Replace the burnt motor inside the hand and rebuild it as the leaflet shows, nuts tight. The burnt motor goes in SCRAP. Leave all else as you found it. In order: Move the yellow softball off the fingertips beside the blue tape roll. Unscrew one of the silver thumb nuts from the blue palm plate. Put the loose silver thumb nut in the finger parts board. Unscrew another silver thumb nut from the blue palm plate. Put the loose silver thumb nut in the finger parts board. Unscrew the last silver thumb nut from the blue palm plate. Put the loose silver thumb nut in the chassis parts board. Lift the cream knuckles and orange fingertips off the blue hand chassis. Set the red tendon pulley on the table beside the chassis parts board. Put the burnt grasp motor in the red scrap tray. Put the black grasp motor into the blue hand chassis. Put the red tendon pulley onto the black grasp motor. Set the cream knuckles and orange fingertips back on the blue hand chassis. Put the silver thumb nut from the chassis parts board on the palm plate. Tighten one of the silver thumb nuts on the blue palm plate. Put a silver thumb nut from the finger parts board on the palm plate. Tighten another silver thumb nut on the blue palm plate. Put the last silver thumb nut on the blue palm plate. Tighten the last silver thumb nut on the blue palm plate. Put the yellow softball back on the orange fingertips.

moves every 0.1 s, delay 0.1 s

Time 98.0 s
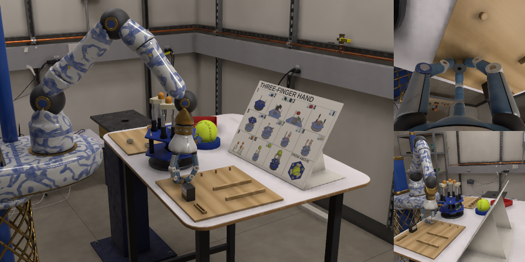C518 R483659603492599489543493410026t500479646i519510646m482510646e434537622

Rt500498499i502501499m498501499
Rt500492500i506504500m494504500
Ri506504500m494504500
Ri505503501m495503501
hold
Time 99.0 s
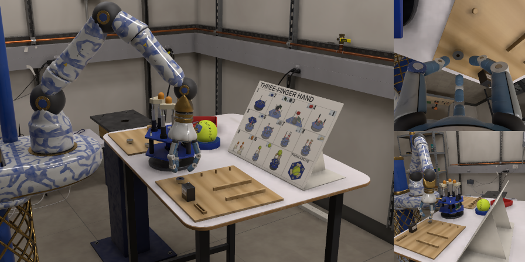C518 R484643600493599489543493410043t500470646i526515646m475515647e427530622

R501484495
hold
R500500500
hold
hold
R499479503501497500500t500497500i502501500m497502500
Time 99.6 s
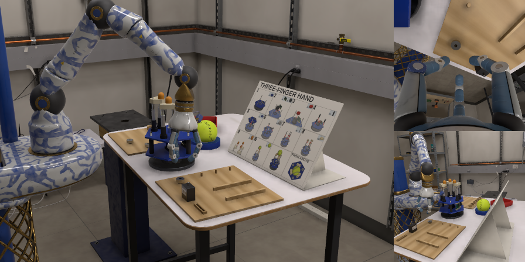C518 R484639599492599489543493410043t500470646i526515646m475515647e425529621

R499457507502493500500t500491500i507504500m492505500
R497449509502491500500t500486500i512507500m487507500
R498450509503491500500t500483500i515509500m485509500
R499451509503492500500t500482500i516509500m484509500
R498452509502492500500t500482500i516509500m484509500
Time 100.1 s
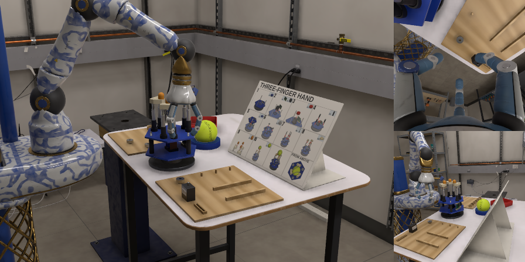C518 R483613604495600492556496418080t500451646i541524647m459524647e412521622

R497457514502492500500t500482500i516509500m483509500
R496463520503492500500t500482500i516510500m483509500
R495472527503491500500t500482500i516510500m484510500
R494480534502491500500t500483499i516509499m484509499
R492488541502492500500t500484496i516509495m485509495
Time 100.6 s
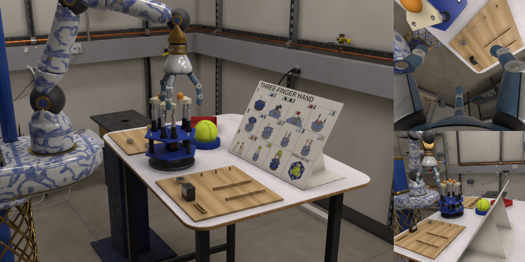C518 R481595617497600495569498428139t500422646i567539647m433539647e403517624

R490494546502492500500t500488496
R490496548502492499500i506503497
R490497549503492499500t500498499
R490497549503491499500
R491497545502492499500
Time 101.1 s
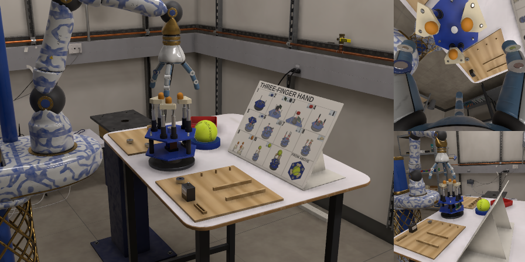C518 R475592644500600499580499440142t500411643i577544643m423544642e397516628

R494498527502495500500
R498499509
hold
R501500499
hold
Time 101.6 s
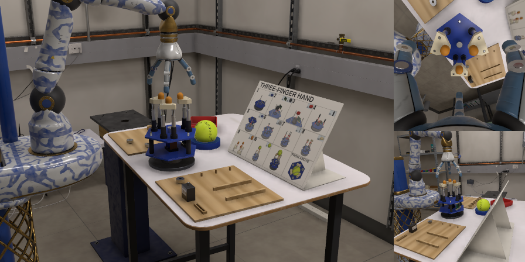C518 R474592651500600500583500444142t500411643i577544643m423544642e397516630

hold
hold
R500500499
hold
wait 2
R500513501
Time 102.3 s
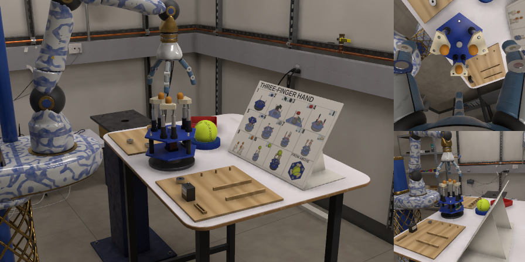C518 R474592650500600500583500444142t500411643i577544643m423544642e397516629

R500525502
R500527501
R500523500
R500517500
R500512500
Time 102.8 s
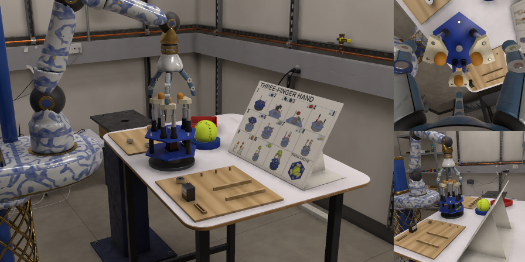C518 R474604651500600500583500444142t500411643i577544643m423544642e400517630

R500507500
hold
hold
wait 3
R499499500
hold
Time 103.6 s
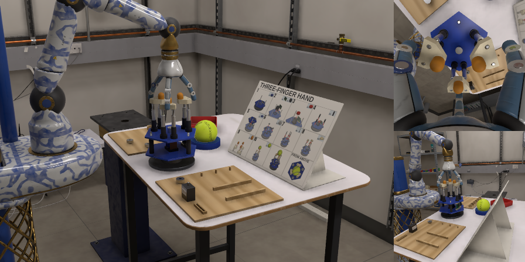C518 R474606651500600500583500444142t500411643i577544643m423544642e400517630

hold
hold
R500501500t500509504i494497504m504498503
R500502500t500514504i489494504m508495504
Rt500513503i488493503m509495504
Rt500506501i490494501m509495502
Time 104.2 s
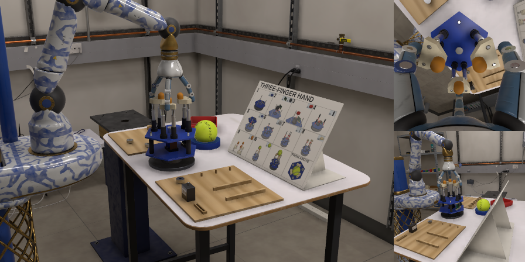C518 R474607651500600500583500444142t500423646i568539647m429541646e400517630

Rt500492498m506497501
Ri497499501m504498501
Rt500500501i488494504m512493505
Rt500513504i477487505m523487506
Rt500519505i470483504m531483505
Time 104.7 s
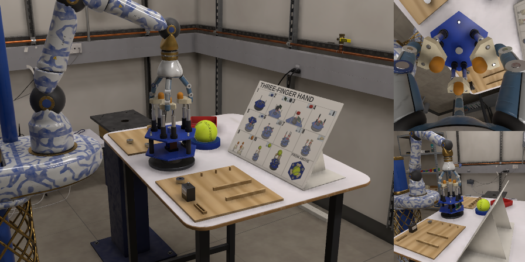C518 R474607651500600500583500443137t500420646i564536647m433537647e400517630

R500499501t500516504i470484503
R499494501
R499488501
R500483500i470485502
R500482499
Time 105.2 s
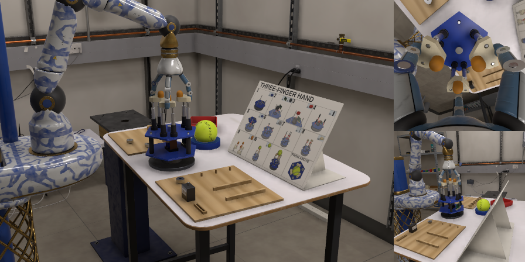C518 R474603651500600500583500444135t500420647i564535648m435536648e399517630

R502480497
R506477492i470486502
R515483480
R525491468m529486503
R530494463
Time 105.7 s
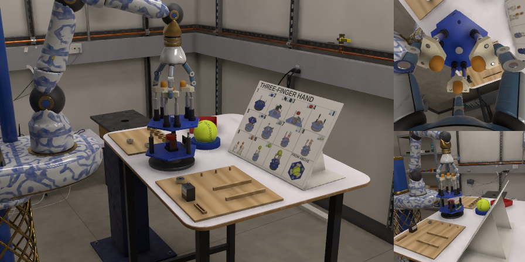C518 R481594643500600500583500444135t500420647i564535648m434536648e402517629

R529495463e523508490
R528496463
R528497462
R528501464
R527506465
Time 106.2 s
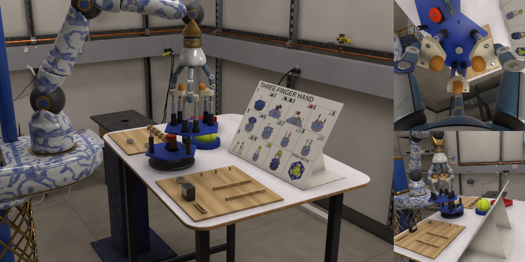C518 R497593622499600500583501444135t500420647i564535648m435536648e416523623

R526512466
R525516467i469486502
R525520468
R525523469
R524524469
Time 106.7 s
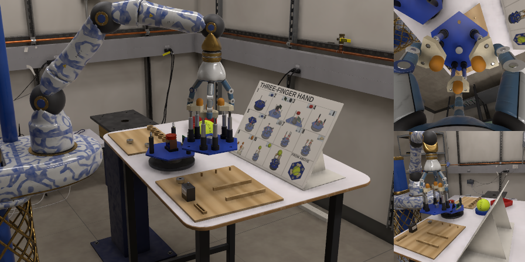C518 R511604603499600500583501444135t500420647i564535648m435536648e432535616

R524524468
R524524468
R523525470m530487503
R517527478
R510526488
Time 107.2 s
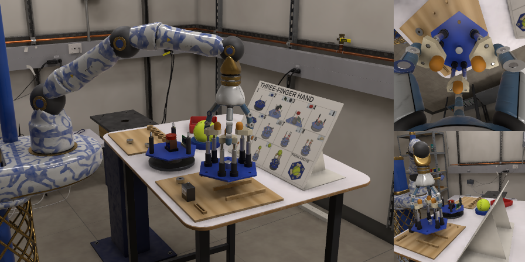C518 R523619587499600500583501444135t500421647i564535648m435536648e445552608

R504515495
R501503499
R500498501
hold
hold
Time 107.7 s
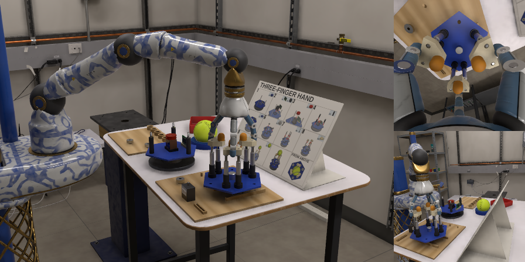C518 R524623585500600500583500444135t500421647i564535648m435536648e446555607

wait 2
Ri469487502
Rt501515503
Rt501515503
Rt501515503
Rt501515504
Rt501515504
Rt501515504
Rt501515504
Rt501515503
Rt501515503
Rt501515503
Rt501515504
R501505500500500501500t501515504i468487502
R502514499501500502500t501515504
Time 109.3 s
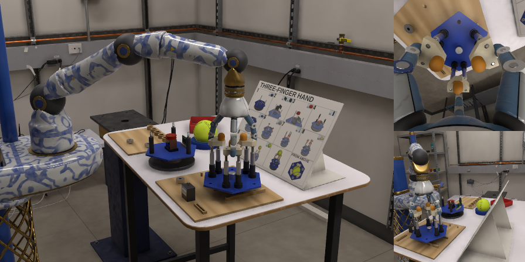C518 R524623585500600500583500444135t500421646i564535648m435536648e447556607

R502515499t501515504
R500511500t501515504
R499505500t501515504
Rt501515503i469487502
R500501500t501515503
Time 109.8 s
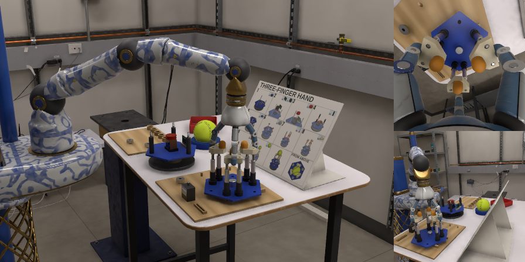C518 R525629585499600501583502444135t500421647i564536648m435536648e448559606

Rt501515503
Rt501515504
Rt501515504
R500500500500500501500t501515504
Rt501515504
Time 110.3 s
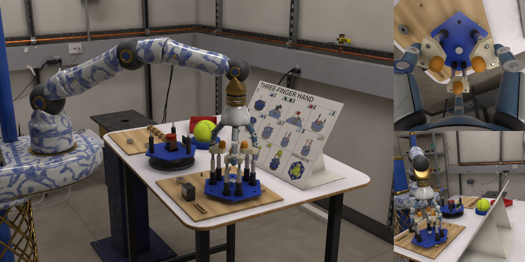C518 R525629585499600501583502444135t500421646i564536648m435536648e448559606

Rt501515504m530487503
Rt501515504
Rt501515504
Rt501515504
Rt501516503
Rt501516503
Rt501515503
Rt501515504
Rt501515504m530488503
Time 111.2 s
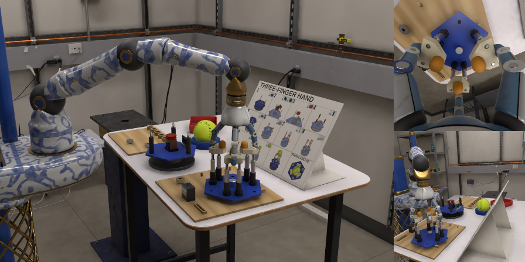C518 R525629585499600501583502444135t500421646i564536648m435536648e448559606

Rt501515504
Rt501515504
Rt501509503i481492503m518493504
Rt500502501i497499501m503499501
Rt500499500i501500500m499500500
Rt500499500i501501500m499500500
Rt500498500i501501501m499501501
Rt500498500i501501501m499501501
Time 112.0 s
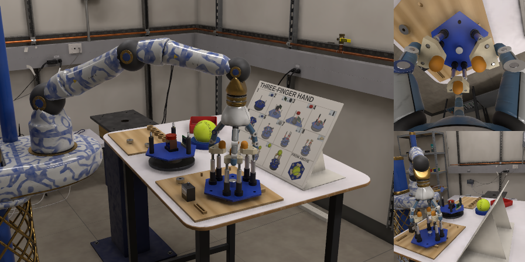C518 R525629585498600501583502444141t500418646i566537647m431538647e448559606

Rt500494498i507504498m494504498
Rt500494497i509506496m493505496
hold
Rt500499499
hold
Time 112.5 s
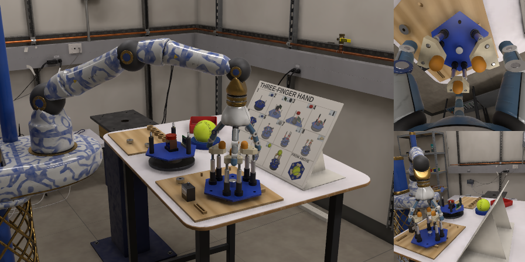C518 R525630585498600501583502444142t500412643i575543644m424543644e448559606

Ri501501499
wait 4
R500495500
R500483500
R500473500
R499469500
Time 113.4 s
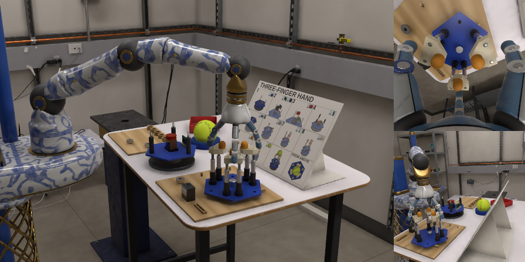C518 R525624585498600501583502444142t500412643i576544643m424543644e448558606

R500474500
R500487500
R500497500
hold
hold
